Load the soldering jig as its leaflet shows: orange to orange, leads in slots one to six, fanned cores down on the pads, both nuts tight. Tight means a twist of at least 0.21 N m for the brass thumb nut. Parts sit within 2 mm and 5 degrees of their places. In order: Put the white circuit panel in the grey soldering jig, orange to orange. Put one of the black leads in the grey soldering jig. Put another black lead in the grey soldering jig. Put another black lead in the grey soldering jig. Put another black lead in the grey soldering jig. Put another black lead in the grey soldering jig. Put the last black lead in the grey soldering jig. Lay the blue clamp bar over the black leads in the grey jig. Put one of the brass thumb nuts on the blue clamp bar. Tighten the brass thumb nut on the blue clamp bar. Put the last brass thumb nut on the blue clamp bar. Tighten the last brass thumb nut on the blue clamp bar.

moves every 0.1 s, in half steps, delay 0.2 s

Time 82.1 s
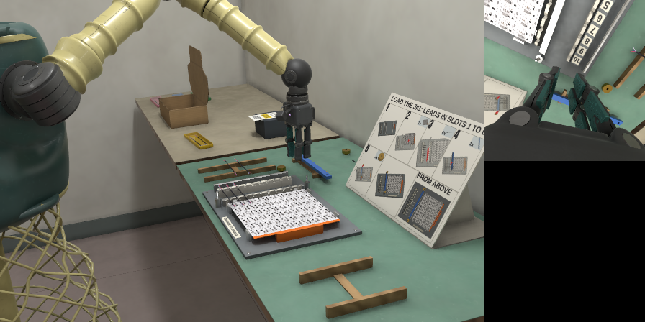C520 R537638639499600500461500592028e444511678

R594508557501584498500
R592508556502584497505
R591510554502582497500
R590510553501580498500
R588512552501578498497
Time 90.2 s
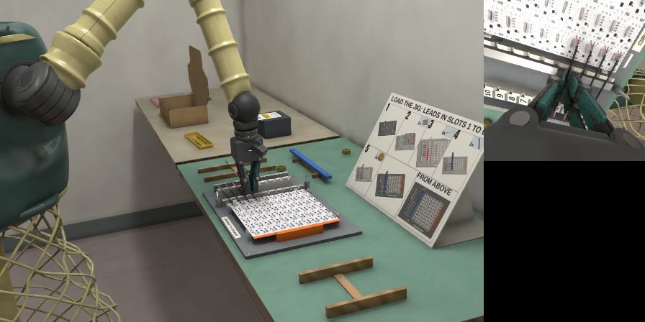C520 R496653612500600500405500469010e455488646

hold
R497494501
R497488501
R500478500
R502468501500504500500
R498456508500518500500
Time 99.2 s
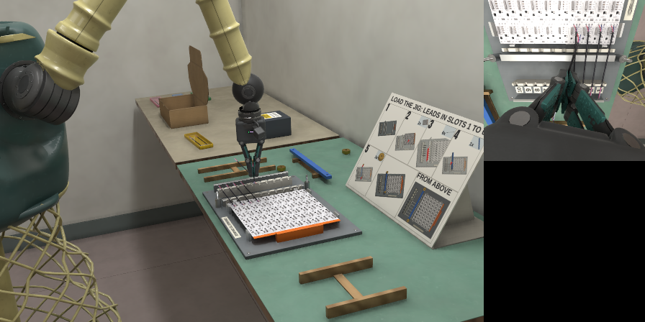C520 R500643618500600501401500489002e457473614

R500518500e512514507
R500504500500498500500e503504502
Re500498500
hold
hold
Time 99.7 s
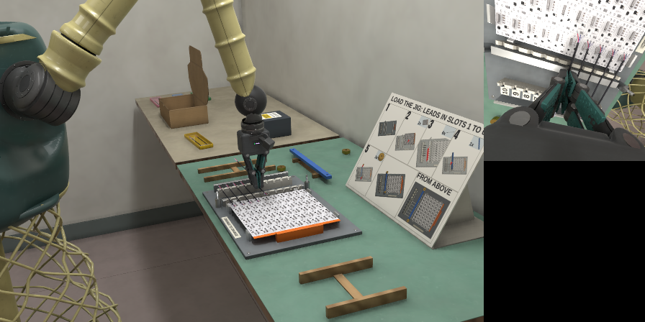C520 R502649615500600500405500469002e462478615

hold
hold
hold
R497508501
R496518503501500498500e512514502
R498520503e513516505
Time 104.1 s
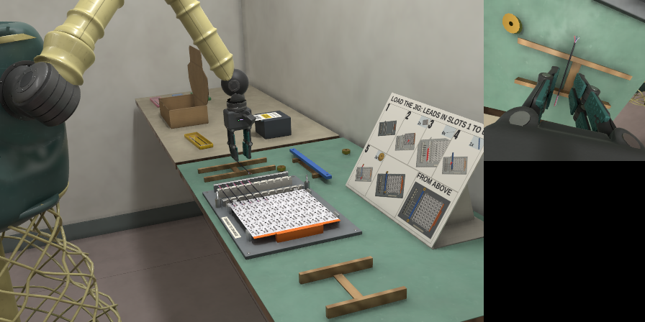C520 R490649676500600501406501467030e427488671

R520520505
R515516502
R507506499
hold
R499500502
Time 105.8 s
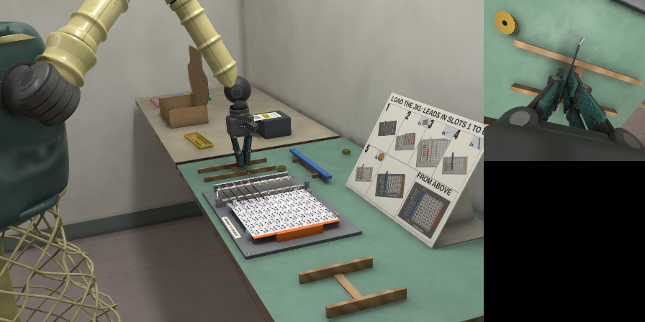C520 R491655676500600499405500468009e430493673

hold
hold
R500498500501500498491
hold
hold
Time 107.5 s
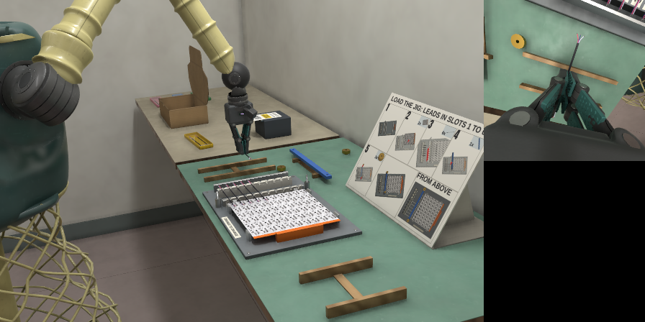C520 R492641667501600500405501468002e426483666

R532500378497502501500e564486423
R534506377e565492422
R533512381e564498423
R529520395e562506431
R523528419e556514444
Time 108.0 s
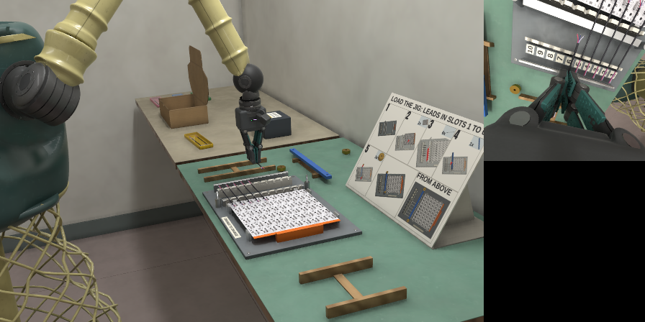C520 R502639635500600500405500469002e443477644

R514536455e546522466
R504538484e537524487
R501526498e522518498
R499508502e508506498
Re501500498
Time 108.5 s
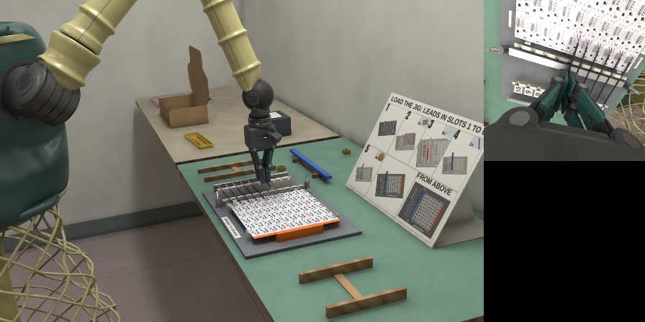C520 R507647617500600500405500468002e458481630

hold
hold
hold
hold
hold
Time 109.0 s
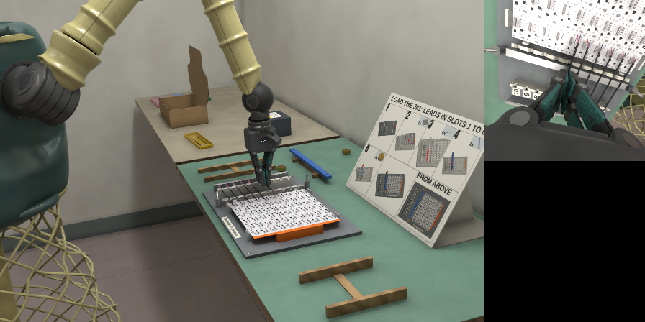C520 R507649617500600499405500469002e459481630

R500510500
R500522500502502501500
R500524500
R500516500
R499508502
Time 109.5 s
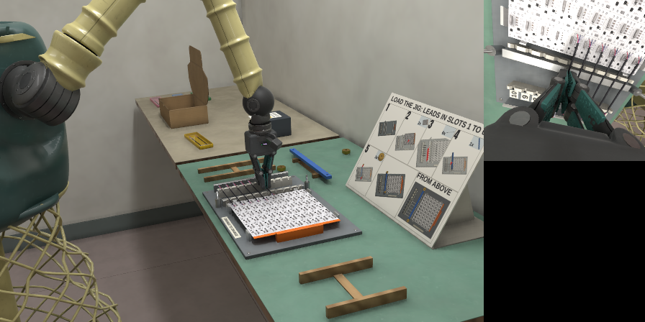C520 R507652617500600500405500469002e462483629

R499502502500498500514
R500498500500498500504
R500498500
hold
hold
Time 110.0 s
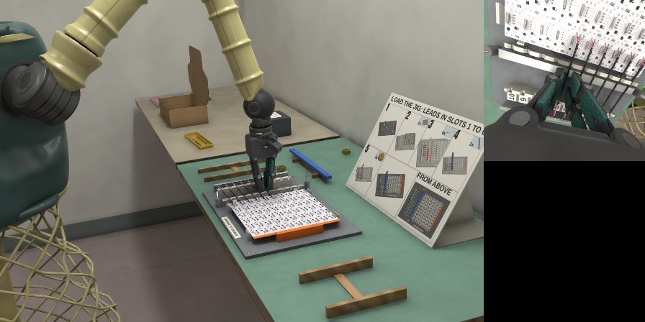C520 R507653617500600500405500469010e463484628

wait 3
R500494500
R498488499
R497478501
R497466501
R500446500
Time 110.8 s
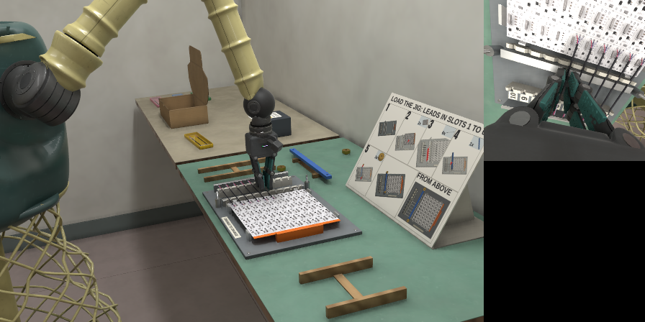C520 R507651617500600500405500469010e461482629

R502426501500500500503
R506404510
R514396524500502500514e412462551
R535420556e432492572
R555456586500500500513
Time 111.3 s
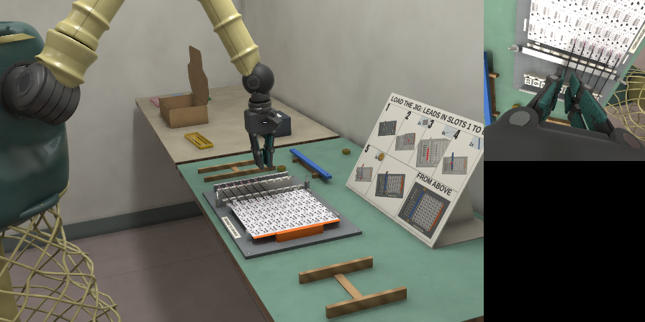C520 R508633618500600501405500469017e449474632

R570482599
R572492600500500500507
R569496603500500500500
R568500604
R569508603
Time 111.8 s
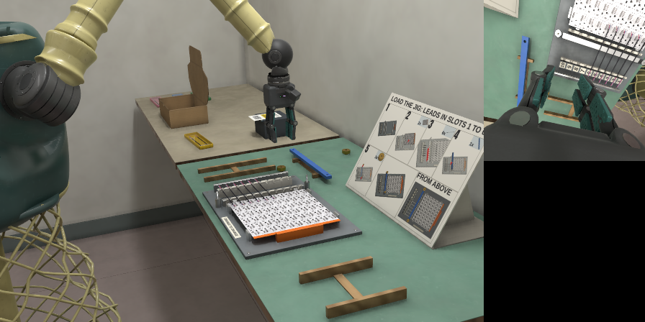C520 R526623644500600500405500469044e440481654

R570512601
R561516592
R551522577
R533530548
R518532521
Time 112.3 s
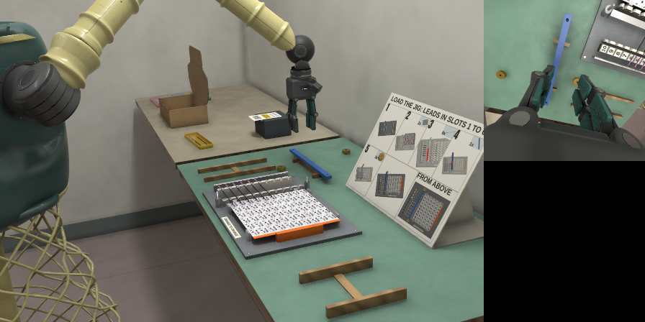C520 R541626667499600500405499469044e444494664

R506522506
hold
hold
hold
hold
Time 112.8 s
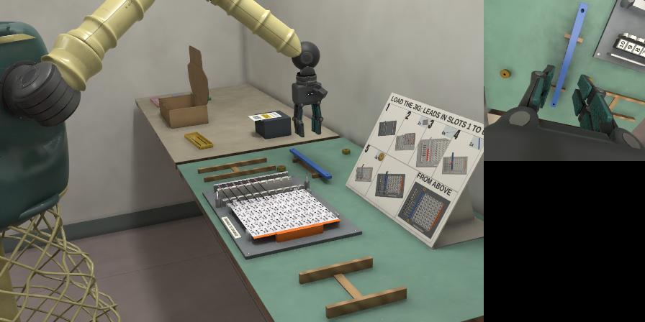C520 R545631672500600500405500469044e448501667

hold
hold
R500524500500500500496e513510498
R500550500500500500489e522524501
R500572500e527536506
R500578500498498499496e528542507
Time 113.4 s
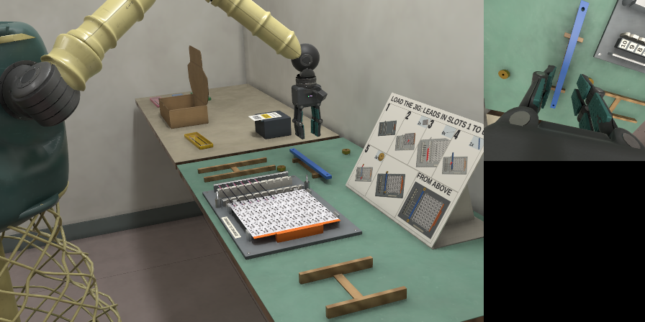C520 R544634671500600500405500469035e449502667

R500570500e527540506
R500554500e520532505
R500538500
R499528502
R499516502
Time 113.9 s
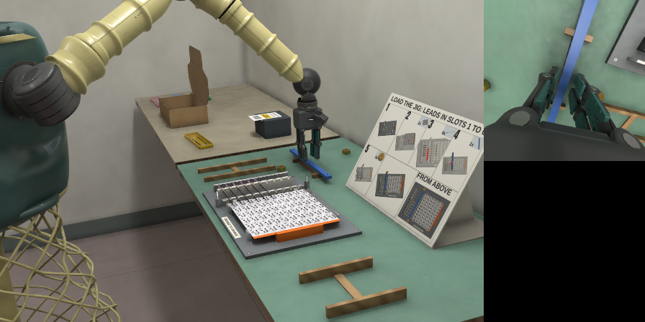C520 R545652671500600499405500468029e456512669

R497504501500500500503
hold
R498498499500500500497
hold
hold
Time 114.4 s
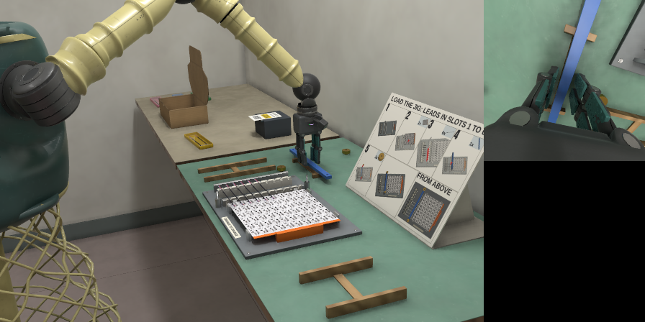C520 R545655671500600499405500468032e458514669

hold
R499498502500500500483
hold
hold
hold
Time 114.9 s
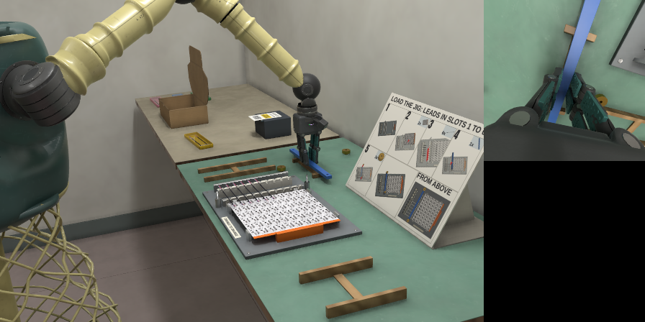C520 R545655672500600499405500468018e458514669

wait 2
R500466500500502500500
R496432495500506500500
R484410475501522498500
R467414449500540500500
R451440424500556500500
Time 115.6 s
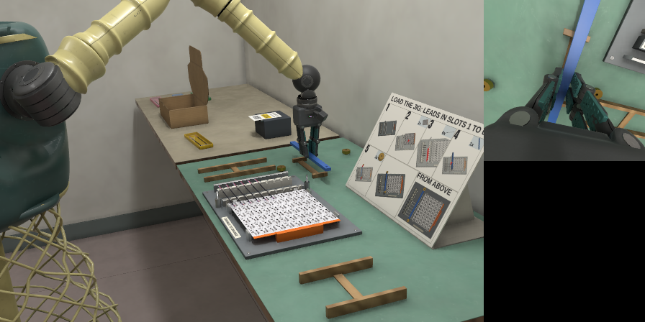C520 R544646671500600500404500472018e455510669

R440470407500568500500
R436488398499574502500
R434492397501574503500e478472494
R432498396499574502500e483478493
R432502396499576502500
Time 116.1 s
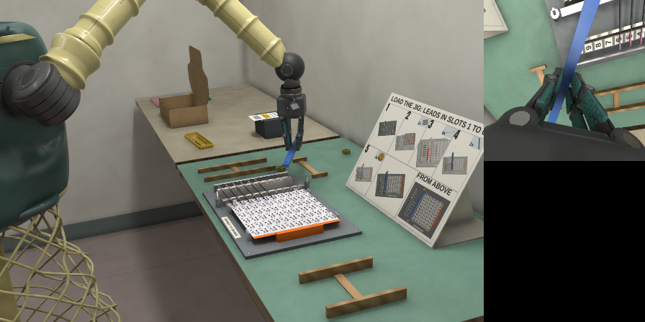C520 R530635648500600501405500530018e443497668

R434508397499576502500
R435512399499574502500
R441516409499566502500
R451520424500556500500
R468528450498538499500
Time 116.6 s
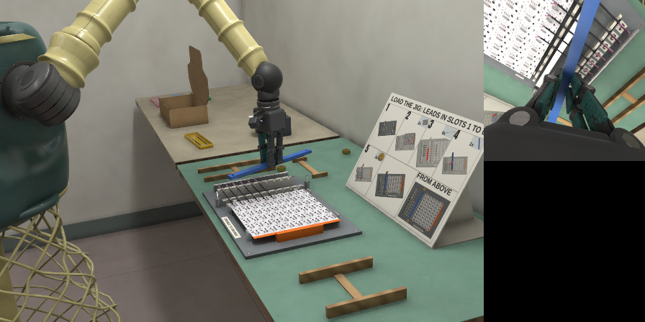C520 R512637621500600501446499584018e441492665

R485530478497520501500
R494520494
R498506499500502500500
hold
hold
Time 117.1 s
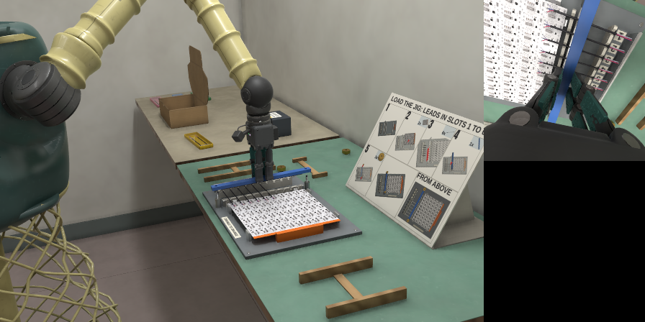C520 R506643612500600500468500595018e446495664

hold
hold
hold
hold
R502502501501500503500
R503504502
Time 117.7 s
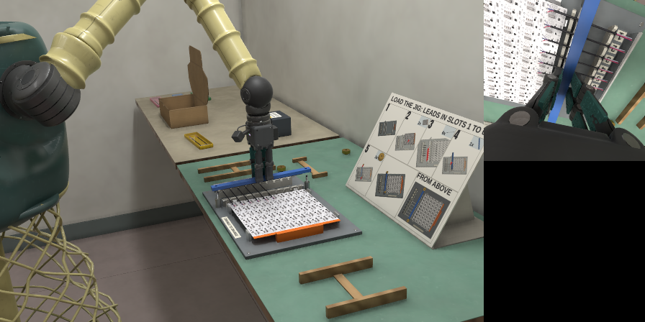C520 R506643612500600501469500595018e446494663

R502506501501500503500
R500508500
R500510500
R500510500
R499510502
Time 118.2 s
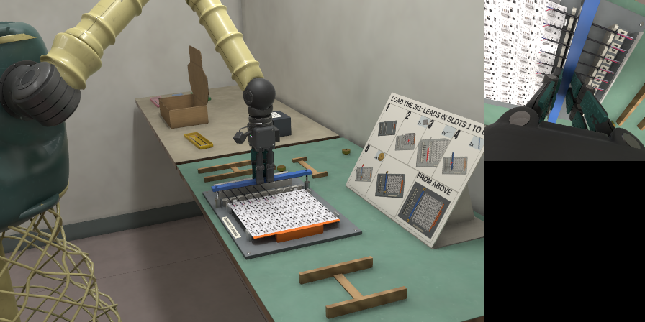C520 R507645612498600501469498595018e448496663

R499510502
R499510502
R497510501
R499510502
R499510502
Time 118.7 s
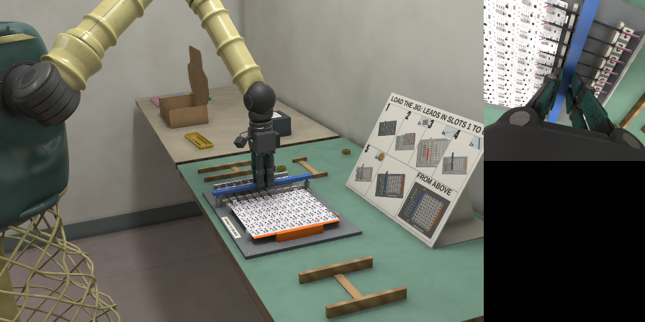C520 R507648612499600501469499595018e450498663

R500508500
R499506502
hold
R497502501
hold
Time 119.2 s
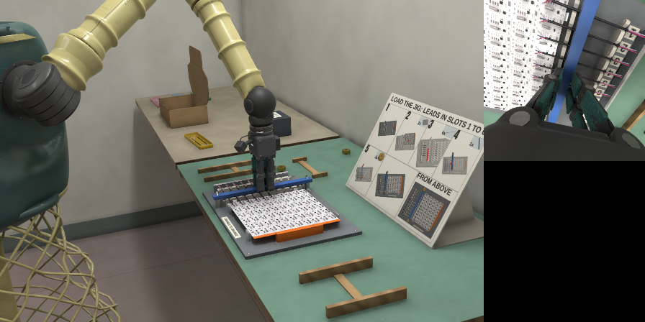C520 R507650612499600501469499595018e452499662

hold
R499500502500500500515
R500500500500500500510
R500494500
R498488499
R498476499
